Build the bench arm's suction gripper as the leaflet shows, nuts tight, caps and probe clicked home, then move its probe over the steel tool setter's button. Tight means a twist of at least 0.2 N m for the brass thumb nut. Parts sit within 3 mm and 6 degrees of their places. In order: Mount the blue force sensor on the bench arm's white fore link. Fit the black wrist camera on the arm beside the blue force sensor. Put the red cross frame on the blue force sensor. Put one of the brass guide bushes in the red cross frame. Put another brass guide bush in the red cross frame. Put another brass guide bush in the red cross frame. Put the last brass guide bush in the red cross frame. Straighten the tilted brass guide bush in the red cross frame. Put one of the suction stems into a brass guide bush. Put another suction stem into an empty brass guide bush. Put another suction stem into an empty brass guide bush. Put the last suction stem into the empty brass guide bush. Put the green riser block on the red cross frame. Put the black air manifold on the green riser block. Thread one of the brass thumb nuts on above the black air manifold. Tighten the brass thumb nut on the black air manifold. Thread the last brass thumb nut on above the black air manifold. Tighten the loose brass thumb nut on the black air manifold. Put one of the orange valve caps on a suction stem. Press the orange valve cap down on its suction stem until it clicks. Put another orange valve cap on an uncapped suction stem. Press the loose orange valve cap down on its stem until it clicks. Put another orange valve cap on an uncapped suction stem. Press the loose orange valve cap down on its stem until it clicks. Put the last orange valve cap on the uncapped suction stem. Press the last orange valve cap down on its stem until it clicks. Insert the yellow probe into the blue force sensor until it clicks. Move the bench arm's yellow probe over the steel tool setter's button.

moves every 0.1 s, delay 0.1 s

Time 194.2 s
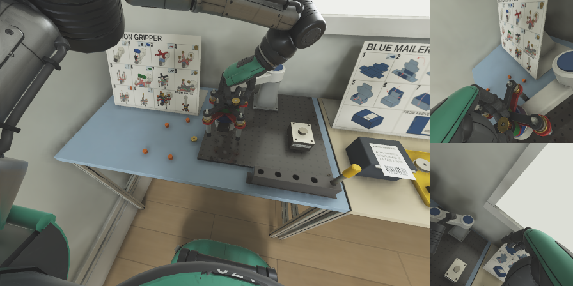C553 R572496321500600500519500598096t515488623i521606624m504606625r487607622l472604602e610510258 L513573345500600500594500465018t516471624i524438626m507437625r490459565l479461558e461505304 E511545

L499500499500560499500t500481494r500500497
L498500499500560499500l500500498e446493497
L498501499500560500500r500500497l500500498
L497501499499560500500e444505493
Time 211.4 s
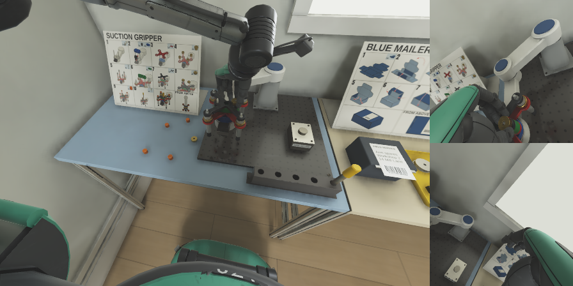C553 R572496321500600500519500598096t515488623i521606624m504606625r487607622l472604602e610510258 L513573344500600500520500402015t519468624i524437625m505439624r490457556l478458551e437501304 E511545

L500499500500504500500
L500500500500504500500
L500500501500504500500e497497498
L500499500500505500500t491471487
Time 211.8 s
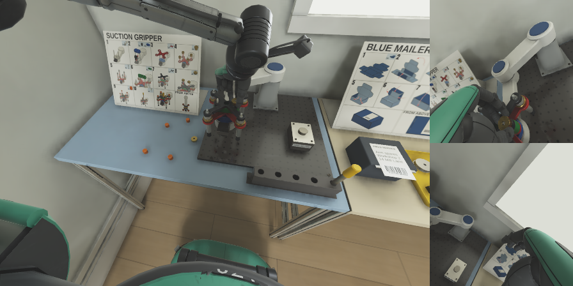C553 R572496321500600500519500598096t515488623i521606624m504606625r487607622l472604602e610510258 L513573344500600500516500401015t520468624i524437625m505439624r490457556l478458551e436501304 E511545

L500500500500505500500
L500500500500499500500
hold
Lt490471487i498515495
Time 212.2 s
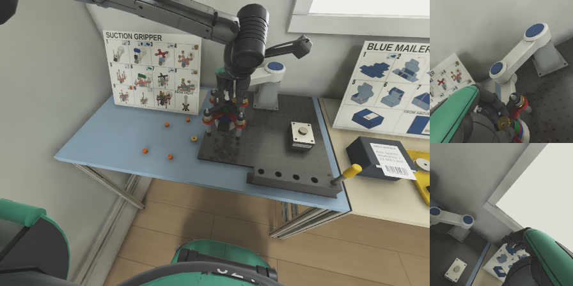C553 R572495321500600500519500598096t515488623i521606624m504606625r487607622l472604602e610510258 L513573344500600501515501401015t519468624i524437625m505439624r490457556l478458551e436500303 E511545

hold
hold
Lt494476490i497512496m500510496
L500499500t497491497i499504499m500504499
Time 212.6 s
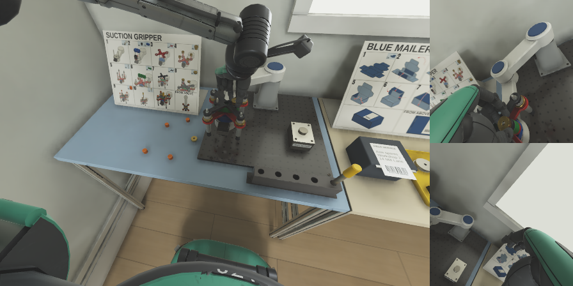C553 R572495321500600500519500598096t515488623i521606624m504606625r487607622l472604602e610510258 L513573344500600501515501401015t512468623i525437625m505438624r490457556l478458551e436500303 E511545

L500498501t506500500i499500500m500499500
L500497501t506501500i500499500
R500500500 Lt504501500i500498500m500498500
Lt502501500i500498500m500497500
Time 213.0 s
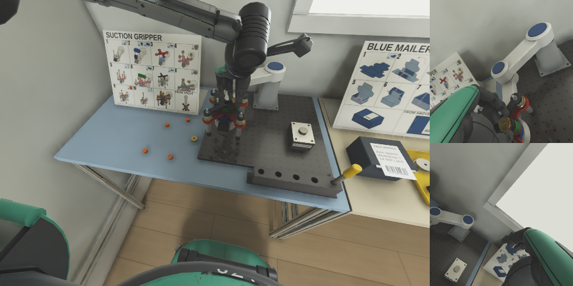C553 R572495321500600500519500598096t515488623i521606624m504606625r487607622l472604602e610510258 L513572344500600501514501401020t517471624i525435625m505437625r490457556l478458551e436500303 E511545

Lt501502500i500496500m500496500
Lt501503500i500498500
hold
L500500499t499508500i500494500m500493500r500502504l500502504
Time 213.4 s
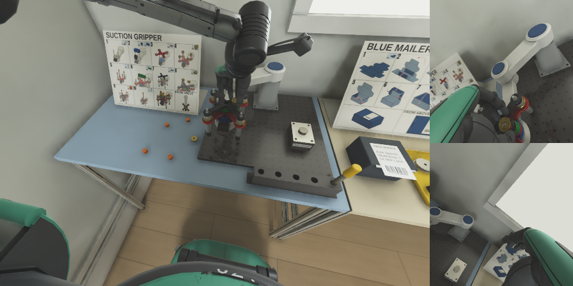C553 R572496321500600500519500598096t515488623i521606624m504606625r487607622l472604602e610510258 L513572344500600501514501401026t519473624i525432625m505433625r490457556l478458551e436500303 E511545

L500501499t497510500i499491500m501491500r500501504l500501503
L500500499m501492500r500502507l501502506
L500497500
L500489500r500500504l500500503
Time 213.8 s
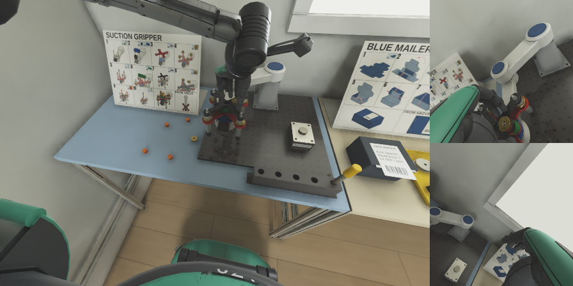C553 R572496321500600500519500598096t515488623i521606624m504606625r487607622l472604602e610510258 L513572344500600501514500401044t516483624i524424625m506424625r490460563l479461556e436499303 E511545

L498480500500501500500t499500500r500500502l500500502
L489472501500503500500r500500502l500500502
L477471502500506500500e471490488
L463487503500509500500m500499500e457498486
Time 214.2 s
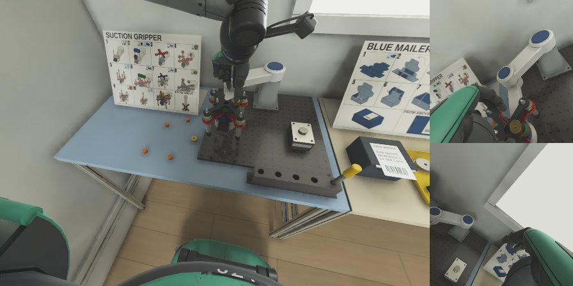C553 R572496321500600500519500598096t515488623i521606624m504606625r487607622l472604602e610510258 L509562345500600501510501400045t515483624i524423625m506424625r490460565l478461559e429496300 E511545

L453506504500512500500r500500501e447511486
L450521504500513500500e446520485
L453527504500512500500e451524484
L461536503499510500500e462526487
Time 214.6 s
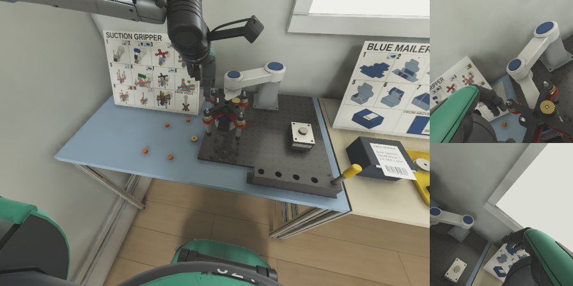C553 R572495321500600500519500598096t515488623i521606624m504606625r487607622l472604602e610509258 L491567346500600501494501400045t515483624i524423625m506423625r490460566l478461559e412500295 E511545

L470543503500509500500
L478549502500507500500e480531496
L483551501500504500500e487531500
Re500500500 L488552501500502500500e493531503
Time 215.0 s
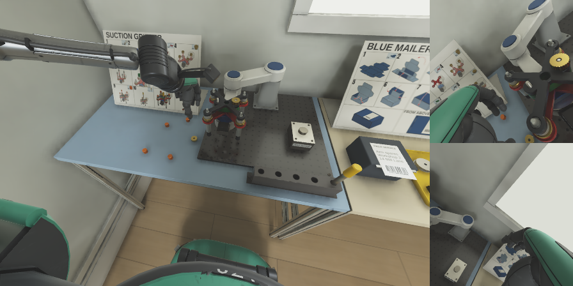C553 R572495321500600500519500598096t515488623i521606624m504606625r487607622l472604602e610510258 L478588347500600500482500402045t515483624i524423625m506423625r490460566l478461559e398515291 E511545

L492550501501502500500e497528504
L495546499e502524506
L498538499
L499531500500500500500
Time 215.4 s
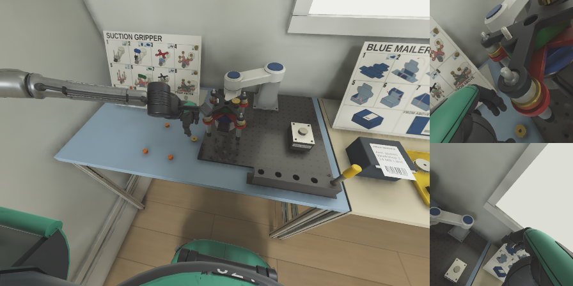C553 R572496321500600500520500598096t515488623i521606624m504606625r487607622l472604602e610510258 L476608348500600501480501402045t515483624i524423625m506423625r490460566l478461559e398525294 E511545

L500521501
L500512500
hold
hold
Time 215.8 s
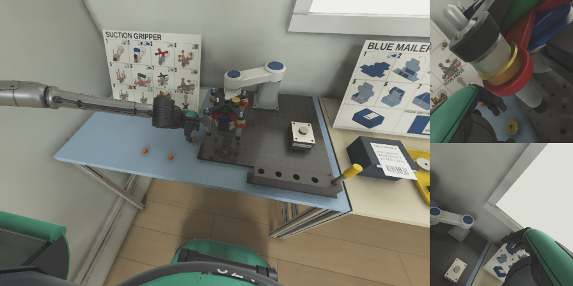C553 R572495321500600500519500598096t515488623i521606624m504606625r487607622l472604602e610509258 L476614348500600501480501402045t515483624i524423625m506423625r490460566l478461559e399528295 E511545

hold
L500504499500499500500t500497500i500503500m500502500
L501509498t500495500i500505500m500504500
L501511498
L501510499t500496500i500505500m500504500
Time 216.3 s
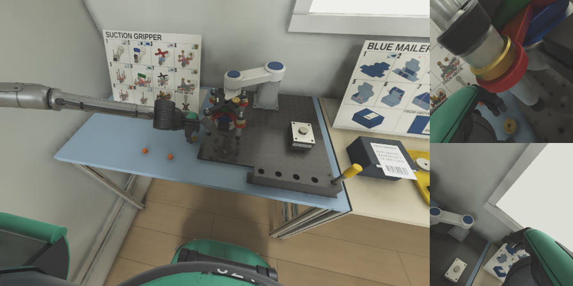C553 R572495321500600500519500598096t515488623i521606624m504606625r487607622l472604602e610509258 L476616347500600501481501402039t515480624i524427625m506425625r490460566l478461559e400530295 E511545

L500508500t500497500i500505500m500504500e500509500
L500505501t500497500i500505500e497509498
Lt500497500i500505500m500504500
Lt500497500i500505500m500504500
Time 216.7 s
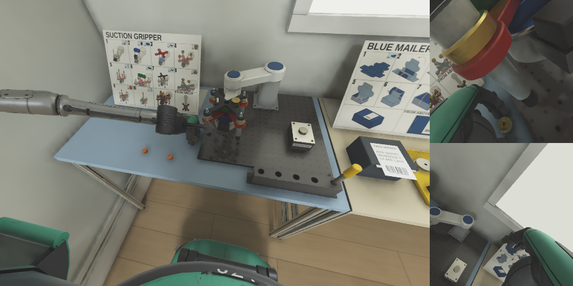C553 R572495321500600500519500598096t515488623i521606624m504606625r487607622l472604602e610510258 L476619348500600501481501402030t515477624i524433625m506430625r490460566l478461559e400533295 E511545

Lt500496500i500505500
Lt500496500i500505500m500504500
Lt500496500i500505500m500504501
Lt500501500i500501500
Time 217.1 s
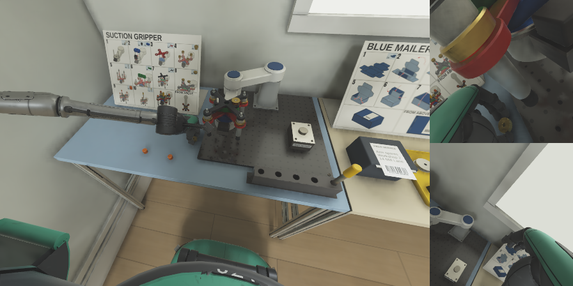C553 R572496321500600500519500598096t515488623i521606624m504606625r487607622l472604602e610510258 L476619348500600501481501402022t515473624i524438626m506434625r490460566l478461559e400533295 E511545

Lm500504500
Lm500505500
Lm500505500
Lm500502500
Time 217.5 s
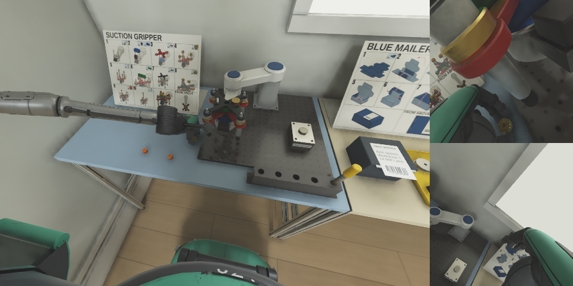C553 R572496321500600500519500598096t515488623i521606624m504606625r487607622l472604602e610510258 L476619348500600501481501402021t515475624i524438626m506439626r490460566l478461559e400533295 E511545

Lt500493499i499503499m500501499r500500499
L500499499t500487497i499506498m500503497r500500497l501500498
Lt501484496i499507498m500506497
Lt501488497i499506498m500505497r500500497l501500497
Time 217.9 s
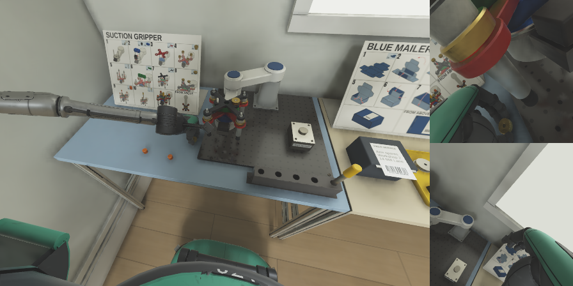C553 R572496321500600500519500598096t515488623i521606624m504606625r487607622l472604602e610510258 L476619347500600501481501402018t515473624i524439625m506439625r490459564l479461558e400533295 E511545

Lt501491498m500505498r500500497
Ll500500498
L500499500i499505499m500504499r500500497l500500498
Ll500500498
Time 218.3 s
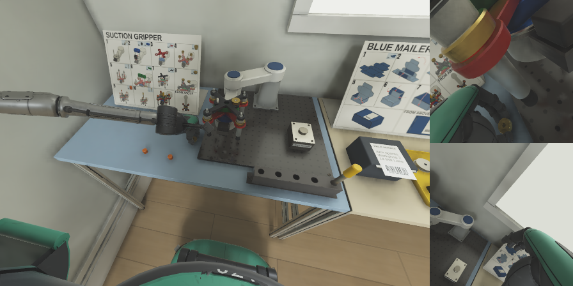C553 R572496321500600500519500598096t515488623i521606624m504606625r487607622l472604602e610510258 L476619347500600501481501402018t515473624i524440625m506440625r490460561l479460555e400533295 E511545

Lr500500497l500499498
L499494500500499500500
L498485500500498500500r500499498l500499498
L493477499500492500500
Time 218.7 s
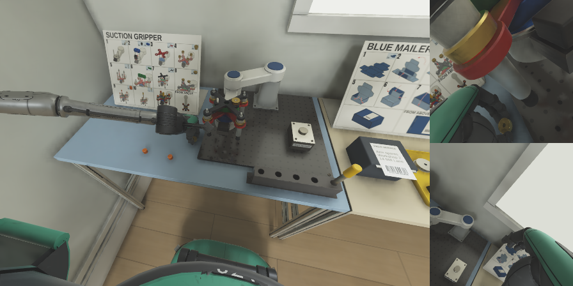C553 R572496321500600500519500598096t515488623i521606624m504606625r487607622l472604602e610510258 L476618347500600501482501402018t515473624i524439626m506439625r490460558l479460553e399532295 E511545

L484472498500484500500
L477471498500477500500m500505498r499499499l500499499
L474472498500473500500t501489498i499506498e493490493
L473473497500471500500t501487497i499507498m500506497r499499499
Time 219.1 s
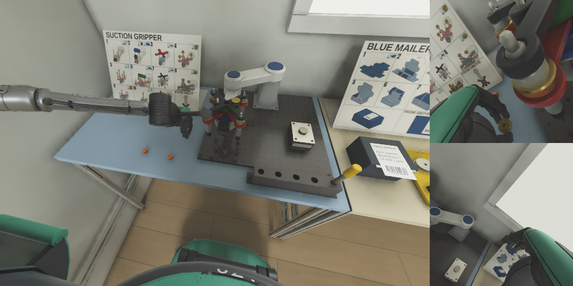C553 R572496321500600500519500598096t515488623i521606624m504606625r487607622l472604602e610510258 L469606347500600501507501400018t515473624i524439626m506439625r490458557l478459551e395529291 E511545

L474474497499471500500r500499499
L478475498499471501500
L484475498499471501500r500499499
L493474499500472501500e513489511
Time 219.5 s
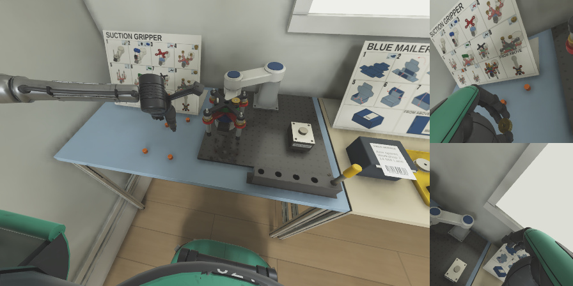C553 R572496321500600500519500598096t515488623i521606624m504606625r487607622l472604602e610510258 L459595346500600501547501412018t515472624i524440626m506440625r490458556l478458551e394526290 E511545

L500474500500472501500e520488516
L509474500500471501500e526487520
L516475500499471500500e534489523
L525474502499471500500e542483524
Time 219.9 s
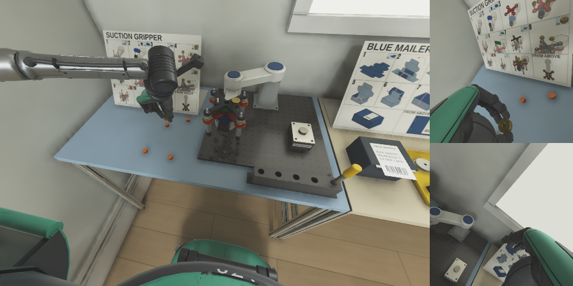C553 R572496321500600500519500598096t515488623i521606624m504606625r487607622l472604602e610510258 L460585345500600501579500438018t515472624i524440626m506440625r490457556l478458551e404521298 E511545

L533475502499471500500e550476523
Re500499500 L540474502500471501500e558469518
L545474502500472501500e564468513
L547474502500473500500e566469506
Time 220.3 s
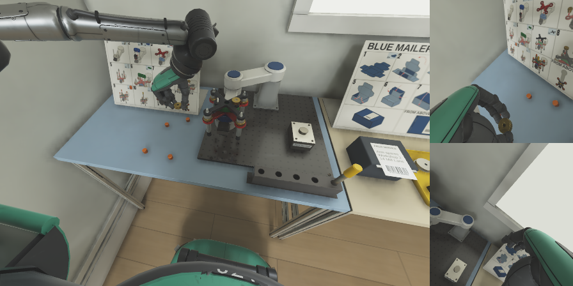C553 R572496321500600500519500598096t515488623i521606624m504606625r487607622l472604602e610510258 L472576346500600500596500471018t515472624i524440626m506440625r490457556l478458551e421513304 E511545

L547477502499473500500e567475500
L544479503500475500500e560486497
L539484503500479499500e550499498
L529495501500484499500e536508500
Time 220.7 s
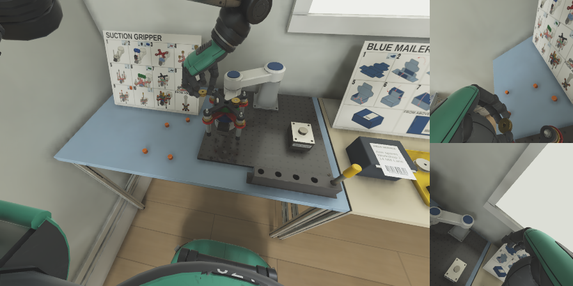C553 R572496321500600500519500598096t515488623i521606624m504606625r487607622l472604602e610510258 L491566347500600500600500510018t515472624i524440626m506440625r490457556l478458551e448503305 E511545

L517506501500490500500t502487496
L507509501
L502507500500499499500
Lt501489497m499505498
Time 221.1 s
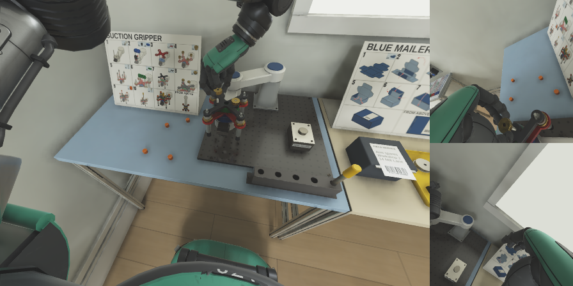C553 R572496321500600500519500598096t515488623i521606624m504606625r487607622l472604602e610510258 L500567347500600500597500526018t516472624i524440626m506440625r490457556l478458551e459507305 E511545

Lt501491498i499505498m499504499
hold
L499501499
L498504498501500501500
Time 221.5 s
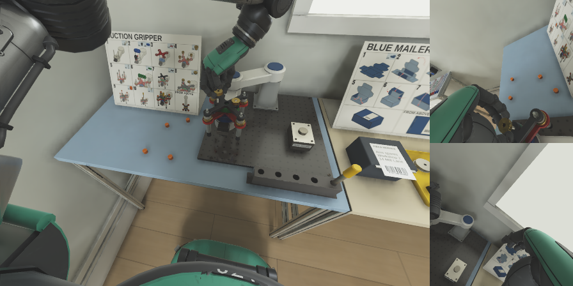C553 R572496321500600500519500598096t515488623i521606624m504606625r487607622l472604602e610510258 L500567347501600500597500526018t516472624i524439625m506440625r490457556l478458551e458507306 E511545

L498506498
L499506499
L499504500
L500503500
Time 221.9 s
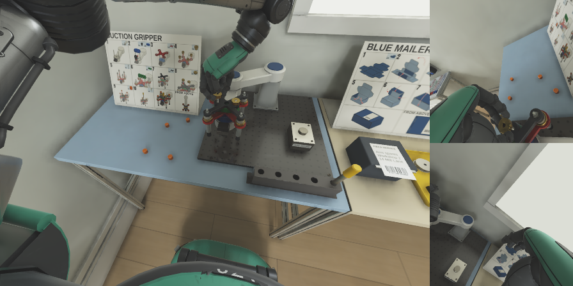C553 R572496321500600500519500598096t515488623i521606624m504606625r487607622l472604602e610510258 L500569347500600500596500526018t516473624i524439625m506440625r490457556l478458551e458507306 E511545

L500504500
L500504500
L500504500
L500503500
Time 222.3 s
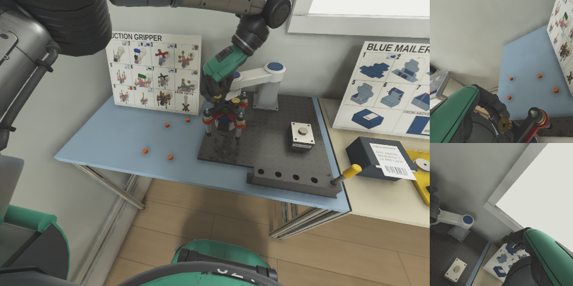C553 R572496321500600500519500598096t515488623i521606624m504606625r487607622l472604602e610510258 L500571347500600500596500526018t516473624i524439625m506440625r490457556l478458551e458508306 E511545

L500502499
hold
L500500500
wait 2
L501500500500509500500t500489497i499507498
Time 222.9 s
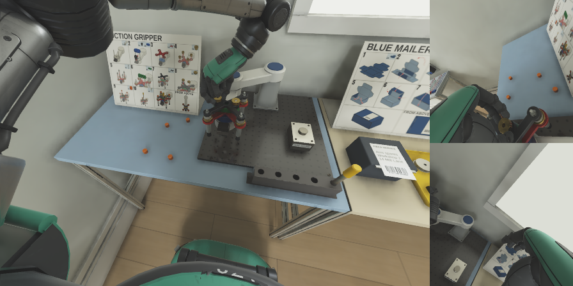C553 R572496321500600500519500598096t515488623i521606624m504606625r487607622l472604602e610510259 L500572347500600500596500526018t516472624i524439625m506440625r490457556l478458551e458509306 E511545

L502500501499518499500t500488497m500505498
L501500501499528499500t500488497e489488497
L501500500500537500500t500487496i498509497m500507497
L500500500501547500500t500485496m500508497
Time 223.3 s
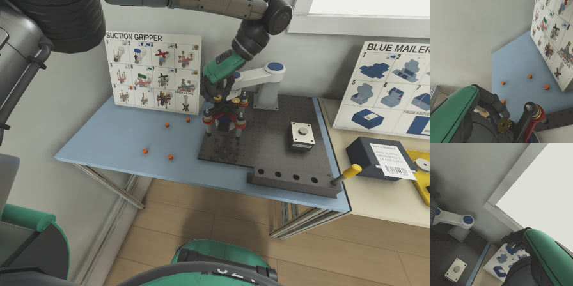C553 R572496321500600500519500598096t515488623i521606624m504606625r487607622l472604602e610510259 L500572347500600500600500496017t516471624i524440625m505439625r490457556l478458551e454504305 E511545

L500500500500552500500t500484495i498510496m500509496e467482494
L499500500500555500500
L499500499500555500500i498509497e458487491
L499500499500555500500
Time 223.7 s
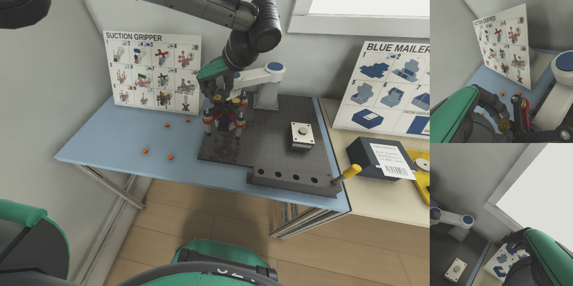C553 R572496321500600500519500598096t515488623i521606624m504606625r487607622l472604602e610510259 L500572348500600501569501428016t516472624i524440625m505440625r490457556l478458551e438498303 E511545

L499500499499555500500
L498500499499555500500e447507488
L498500499500555499500
L498500499500553499500
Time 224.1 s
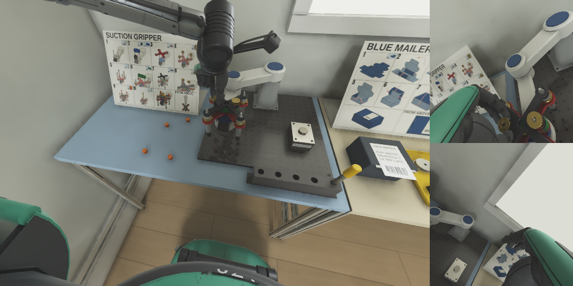C553 R572496321500600500519500598096t515488623i521606624m504606625r487607622l472604602e610510258 L500572347499600500496500400016t517471624i524439625m505440625r490457556l478458551e417500298 E511545

L498500500500551499500e464518489
L498500500499547499500
L497500500499543499500
L498500501500541499500t498485496i498511496
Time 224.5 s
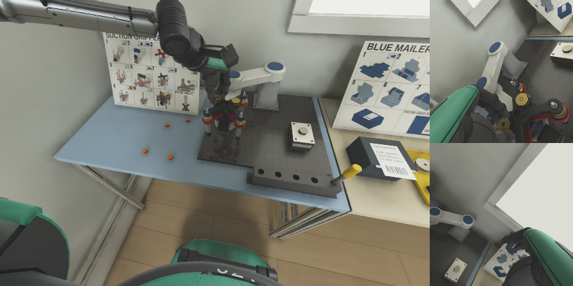C553 R572496321500600500519500598096t515488623i521606624m504606625r487607622l472604602e610510258 L500572347500600501430500428016t516471624i524439625m505439625r490457556l478458551e406508295 E511545

L498500501500541499500
L497500501499542500500
L498500502498545500500
L499500501498550500500
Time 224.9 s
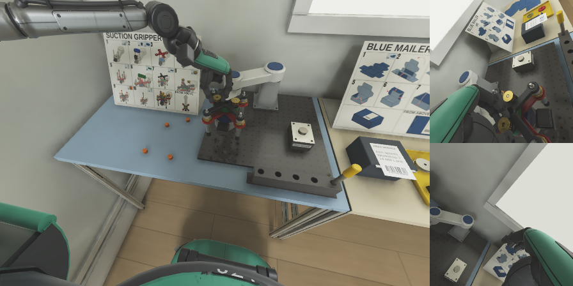C553 R572496321500600500519500598096t515488623i521606624m504606625r487607622l472604602e610510259 L499572348500600502402500481016t516471624i525439625m505439625r490457556l478458551e407519299 E511545

L499500501499554500500e534518521
L500500501499556500500
L501500501498556500500e553509520
L501500501498556500500
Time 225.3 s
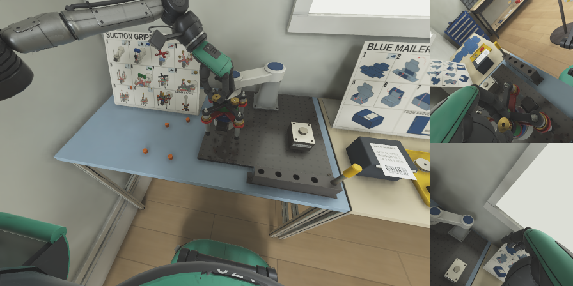C553 R572495321500600500519500598096t515488623i521606624m504606625r487607622l472604602e610510259 L499572348500600502417499556017t516471624i525440625m505440625r490457556l478458551e424525308 E511545

L502500501499552500500e559500512
L502500500499547501500
L502499500499534501500
L502499500499516501500
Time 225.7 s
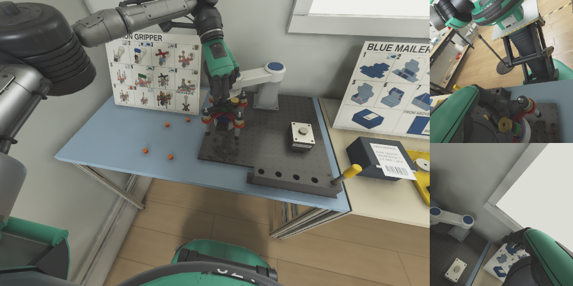C553 R572496321500600500519500598096t515488623i521606624m504606625r487607622l472604602e610510259 L499572348501600501475500597017t516471624i525440625m506440625r490457556l478458551e444525311 E511545

hold
hold
L500499502t498488497i498508498m500506498
L499498503499496500500t499496499i499503499m500502499
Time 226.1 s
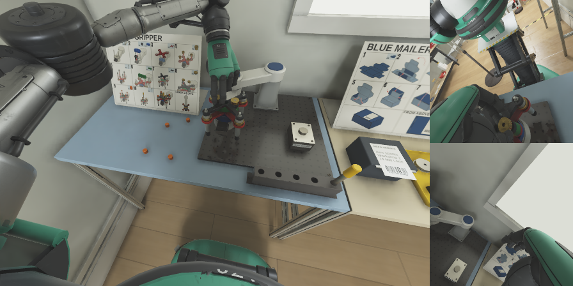C553 R572496321500600500519500598096t515488623i521606624m504606625r487607622l472604602e610510259 L499572348501600500482500598016t516471624i525439625m506440625r490457556l478458551e446525311 E511545

L499498502499487500500t500501500i500500499m500500499
L499498501500475500500t500502500i500500499m500500499
L499497501500460500500t500503500i500499499m500500499e459497496
L499497501499449500500t500503500i500499500m500499500
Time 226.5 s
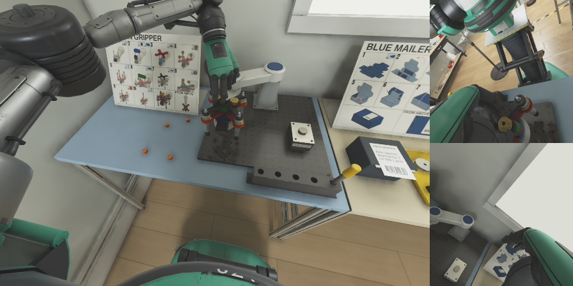C553 R572496321500600500519500598096t515488623i521606624m504606625r487607622l472604602e610510259 L499572348501600501465500594020t516472624i525437625m506437625r490457556l478458551e440526311 E511545

L498497500499443499500t500504500i499498500m500498500e441495485
L498499499499441499500t500502500m500498500
L499499499499441499500i499499500e449489477
L500499499499443499500
